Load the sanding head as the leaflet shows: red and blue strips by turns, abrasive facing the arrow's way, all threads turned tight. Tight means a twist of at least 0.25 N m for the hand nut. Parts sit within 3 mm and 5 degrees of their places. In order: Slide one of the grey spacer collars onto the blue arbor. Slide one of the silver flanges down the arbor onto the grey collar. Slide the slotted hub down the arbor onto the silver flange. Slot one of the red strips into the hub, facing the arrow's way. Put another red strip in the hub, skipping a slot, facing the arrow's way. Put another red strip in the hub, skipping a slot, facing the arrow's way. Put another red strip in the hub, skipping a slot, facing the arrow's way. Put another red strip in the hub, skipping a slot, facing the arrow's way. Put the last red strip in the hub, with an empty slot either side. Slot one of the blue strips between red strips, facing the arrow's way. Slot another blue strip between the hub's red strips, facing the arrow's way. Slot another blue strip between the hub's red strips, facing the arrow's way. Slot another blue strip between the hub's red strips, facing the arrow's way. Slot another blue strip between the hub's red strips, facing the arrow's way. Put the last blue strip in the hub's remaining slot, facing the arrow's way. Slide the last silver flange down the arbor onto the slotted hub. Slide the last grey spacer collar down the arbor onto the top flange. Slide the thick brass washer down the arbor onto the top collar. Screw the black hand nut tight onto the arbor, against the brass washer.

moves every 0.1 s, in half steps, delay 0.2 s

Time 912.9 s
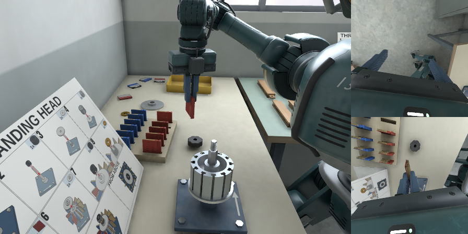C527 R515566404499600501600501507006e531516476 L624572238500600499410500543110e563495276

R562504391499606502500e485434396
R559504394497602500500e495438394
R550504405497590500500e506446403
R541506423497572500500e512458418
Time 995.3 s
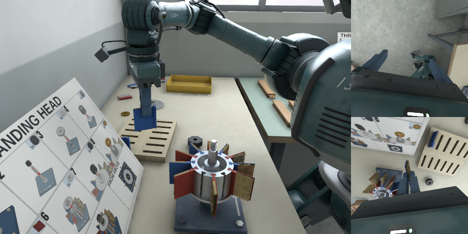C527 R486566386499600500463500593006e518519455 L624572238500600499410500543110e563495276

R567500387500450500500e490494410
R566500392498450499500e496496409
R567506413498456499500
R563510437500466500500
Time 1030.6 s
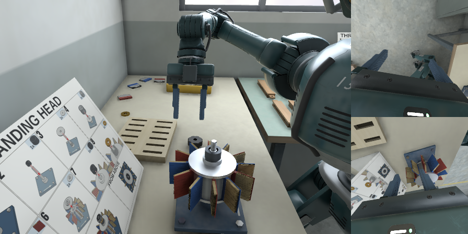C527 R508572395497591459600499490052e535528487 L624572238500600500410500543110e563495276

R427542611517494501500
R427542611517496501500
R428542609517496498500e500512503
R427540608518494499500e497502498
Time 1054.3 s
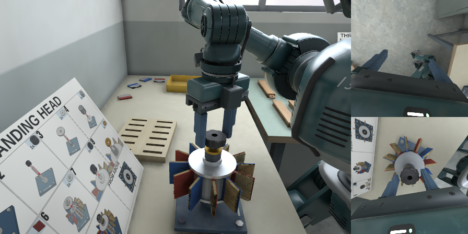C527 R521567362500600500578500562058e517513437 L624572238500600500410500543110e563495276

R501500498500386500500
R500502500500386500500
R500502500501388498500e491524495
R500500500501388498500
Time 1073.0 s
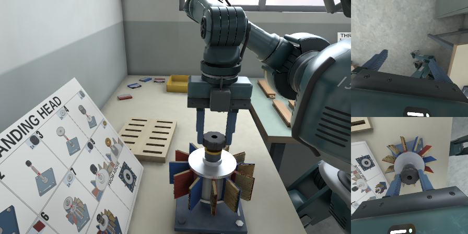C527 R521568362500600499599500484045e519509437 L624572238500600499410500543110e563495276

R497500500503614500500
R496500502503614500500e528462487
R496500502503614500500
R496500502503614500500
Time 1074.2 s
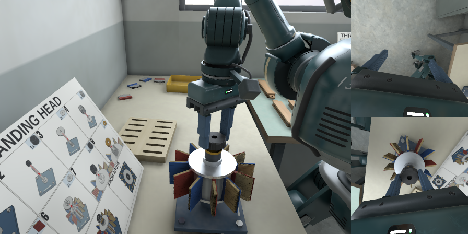C527 R522569362500600499415500447045e539486430 L624572238500600500410500543110e563495276

hold
R499500502500500500500
hold
hold
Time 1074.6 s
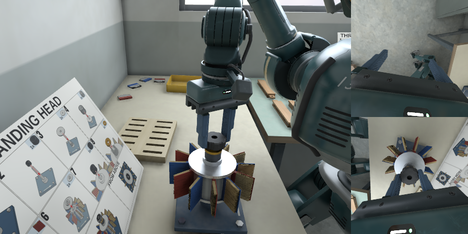C527 R522569362500600499411500455045e541485429 L624572238500600500410500543110e563495276

hold
R500500500500500500500
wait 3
R500500500500500500513
hold
hold
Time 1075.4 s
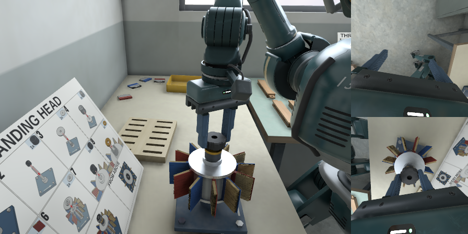C527 R522569362500600499410500456045e541485428 L624572238500600500410500543110e563495276

hold
R500500500500498500500
R499500502500484500500
R498500503503464500500
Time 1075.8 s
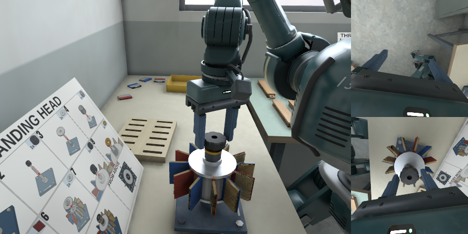C527 R522569362500600499410500456058e541485428 L624572238500600500410500543110e563495276

R498500503503438500500
R497500500500414500500
R500500500498400499500
R500500500501390498500
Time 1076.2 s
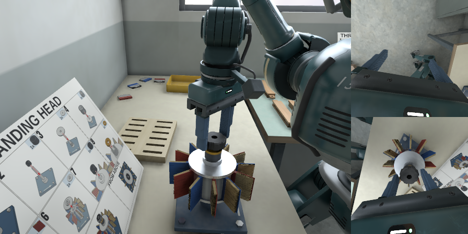C527 R521569362500600500432500427058e538488430 L624572238500600500410500543110e563495276

R500500500500388500500
R501500498498388499500e469534513
R500500500501386498500
R500500500500386500500
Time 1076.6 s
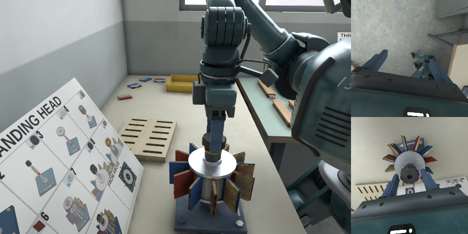C527 R521568362500600500519500402058e527497435 L624572238500600500410500543110e563495276

R500502500498388499500
R500502500500388500500e478532505
R501500498500386500500
R501500498501386498500
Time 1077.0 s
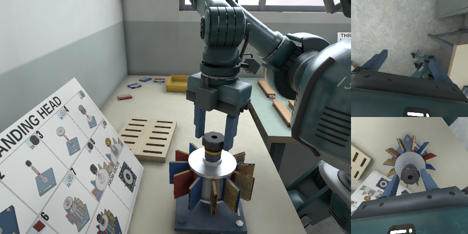C527 R521569362500600500581500441058e522504436 L624572238500600499410500543110e563495276

R500502500501386498500
R500500500498386499500e484528500
R500500500498386499500
R500500500500386500500
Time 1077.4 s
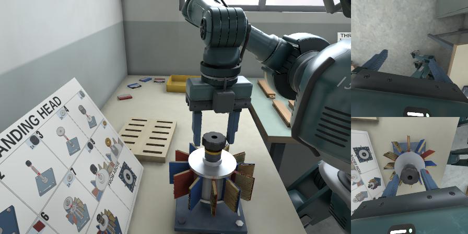C527 R521569362500600500597500524058e518511437 L624572238500600500410500543110e563495276

R500502500501388498500
R503500500501388498500
R501500498500386500500e491522495
R500500500500386500500
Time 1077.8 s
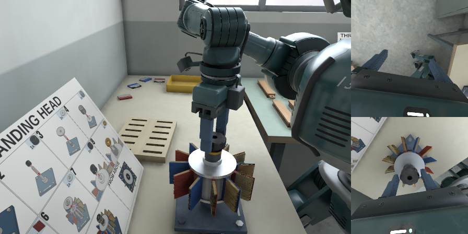C527 R521568362500600500535500594058e514520436 L624572238500600500410500543110e563495276

R500500500500386500500
R500502500501388498500
R501500498501390498500
R501500498498394499500e495518496
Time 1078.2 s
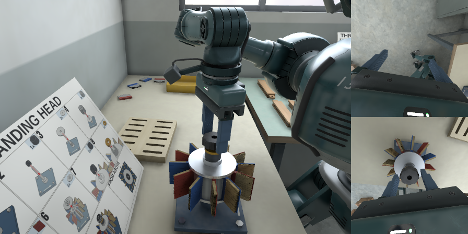C527 R521568362500600500461500592058e512524436 L624572238500600500410500543110e563495276

R500500500498412499500
R500500500500432500476
R500500500500458500500
R500500500500484500500
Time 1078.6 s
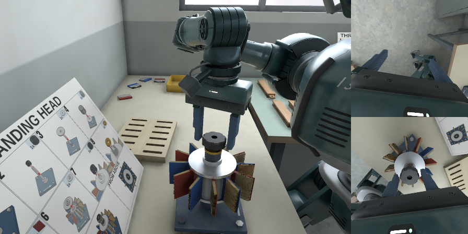C527 R521568362500600500410500543058e511529435 L624572238500600499410500543110e563495276

hold
hold
hold
R500500500500522500500
R500500500502546501500
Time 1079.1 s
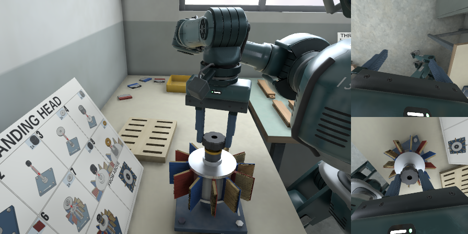C527 R521569362500600500405500531046e511530435 L624572238500600499410500543110e563495276

R500500500502572501500
R500500500502592501500
R500500500502604501500e508472506
R500500500502610501500
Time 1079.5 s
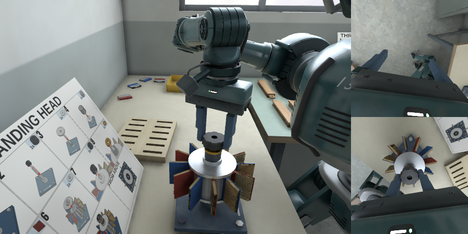C527 R521569362500600500420500560046e511528435 L624572238500600499410500543110e563495276

R500500500502612501500
R500500500502612501500
R500500500502612501500e512468502
R500500500503612500500
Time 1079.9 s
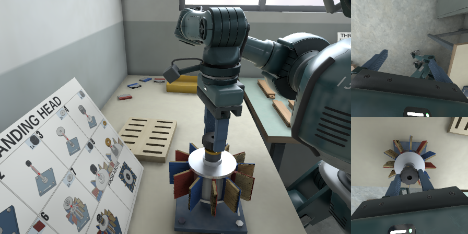C527 R521569362500600499489501599046e513523436 L624572238500600499410500543110e563495276

R500500500503608500500
R500500500503600500500
R500500500503580500500e512474497
R500500500503556500500
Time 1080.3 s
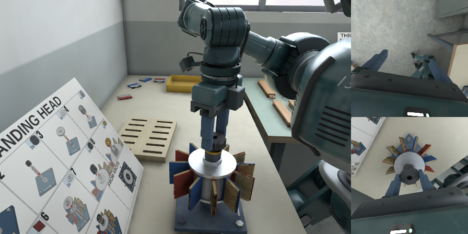C527 R521569362500600499567501574046e515517437 L624572238500600499410500543110e563495276

R500500500503530500500
hold
hold
R500500500501512498500
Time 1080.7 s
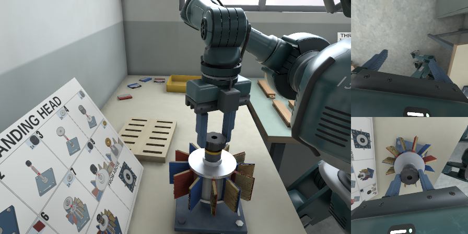C527 R521569362500600499593501538046e517513437 L624572238500600499410500543110e563495276

R500500500501522498500
R500500500503526500500
R500500500503526500500
R498500499501526498500
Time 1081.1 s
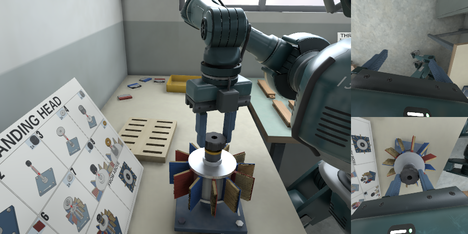C527 R521569362500600499596500527046e517512437 L624572238500600499410500543110e563495276

R498500499500526500500
R498500499500526500500
R498500499500526500500
R498500499500526500500
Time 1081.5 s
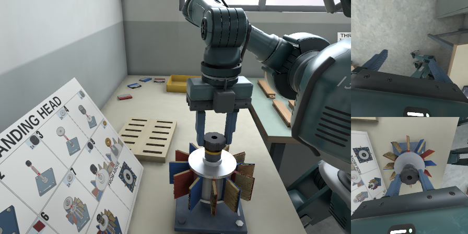C527 R521569362500600500600500510046e518511437 L624572238500600499410500543110e563495276

R497500500500526500500
R497500500500526500500
R497500500500526500500
R497500500500528500500e508486499
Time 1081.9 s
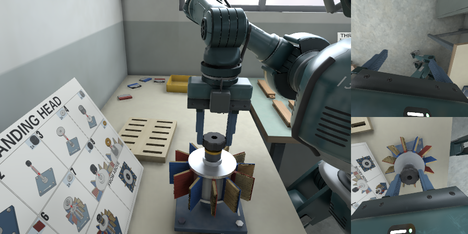C527 R521569362500600500599500488046e519509437 L624572238500600499410500543110e563495276

R497500500500528500500
R497500500500526500500
R497500500500526500500
R497500500500520500500
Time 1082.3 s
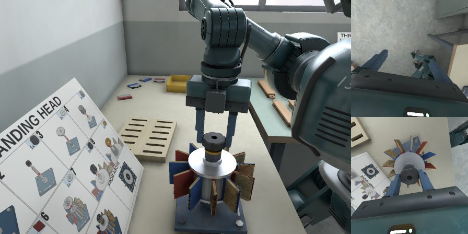C527 R521569362500600500596500471046e520507437 L624572238500600499410500543110e563495276

R497500500500514500500
R497500500500510500500
R497500500500510500500
R497500500500510500500
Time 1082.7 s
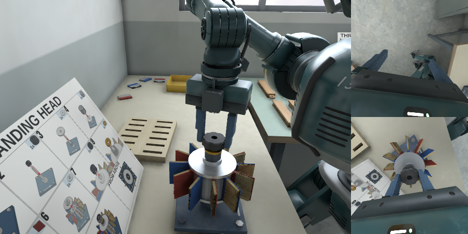C527 R521569362500600500590500457046e521506437 L624572238500600499410500543110e563495276

R497500500500510500500
R497500500500510500500
R497500500500510500500
R497500500500510500500
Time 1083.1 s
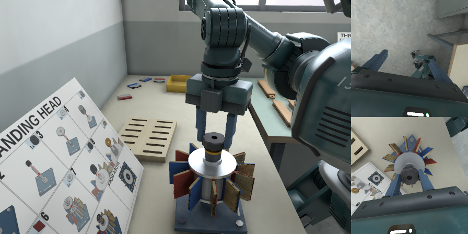C527 R521569362500600500587500451046e521506436 L624572238500600499410500543110e563495276

R497500500500510500500
R497500500500510500500
R497500500500510500500
R497500500500510500500
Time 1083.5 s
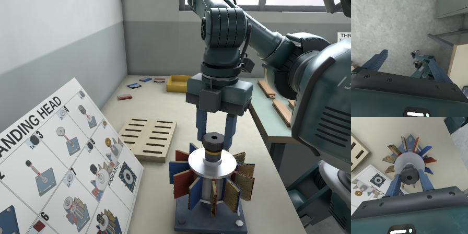C527 R521569362500600500584500445046e522505436 L624572238500600499410500543110e563495276

R497500500500510500500
R497500500500510500500
R497500500500510500500
R500500500500498500500
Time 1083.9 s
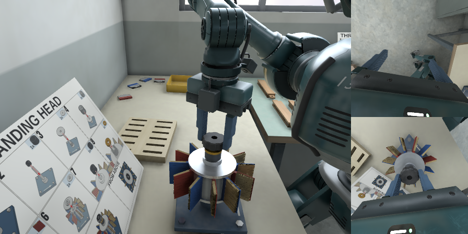C527 R521569362500600500580500440046e522505436 L624572238500600499410500543110e563495276

hold
hold
hold
hold
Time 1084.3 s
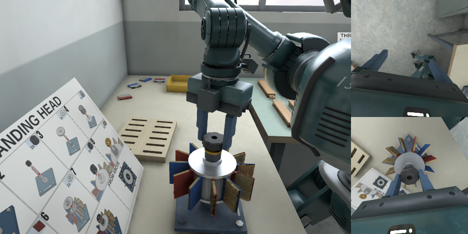C527 R521569362500600500579500439046e522505436 L624572238500600499410500543110e563495276

R500500500500508500500
R500500500500520500500
R500500500500526500500
R500500500500526500500
R500500500500526500500
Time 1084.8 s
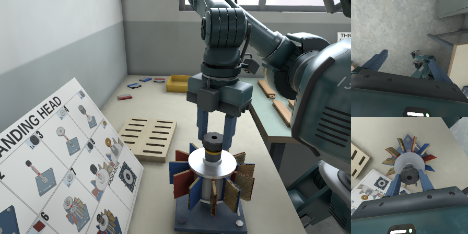C527 R521569362500600500574500433046e522504436 L624572238500600499410500543110e563495276

R500500500500528500500
R500500500500528500500
R499500502500526500500
R499500502500526500500
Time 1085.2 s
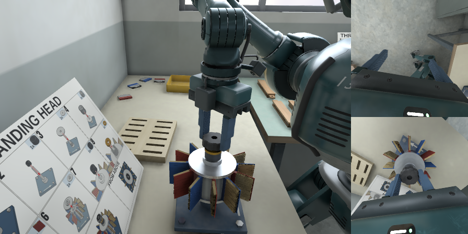C527 R521569362500600500562500421046e523503436 L624572238500600499410500543110e563495276

R499500502500528500500
R499500502500528500500
R499500502500526500500
R499500502500516500500
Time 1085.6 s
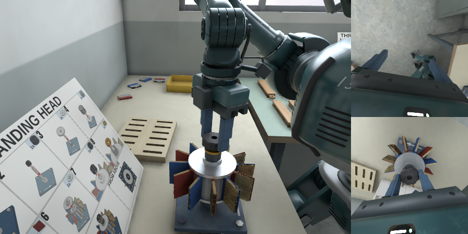C527 R522569362500600500544499410046e525501436 L624572238500600500410500543110e563495276

hold
R499500502500504500500
hold
R499500502500502500513
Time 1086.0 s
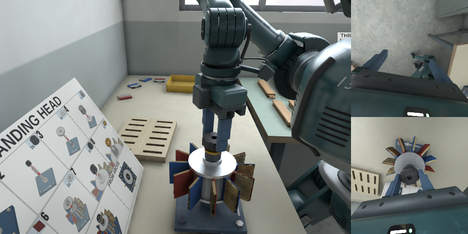C527 R522569362500600500536499407046e525500436 L624572238500600500410500543110e563495276

R499500502502502501500
R499498502
R499486502
R502468504
R512442514
R524420527e533464529
R539432541
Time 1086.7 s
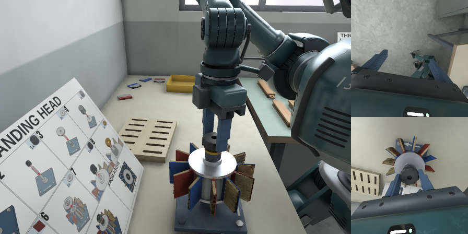C527 R522568362501600500535500406049e525500436 L624573238500600500410500543110e563495276

R547440550
R550446550
R543452545
R531466532
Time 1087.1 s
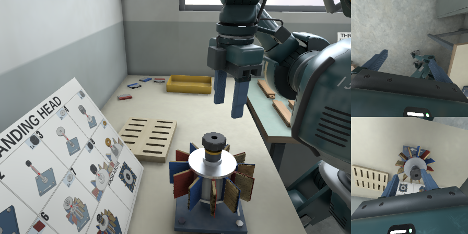C527 R529552371499600500535500406059e533493445 L624572238500600500410500543110e563495276

R519478521
hold
R502498501
hold
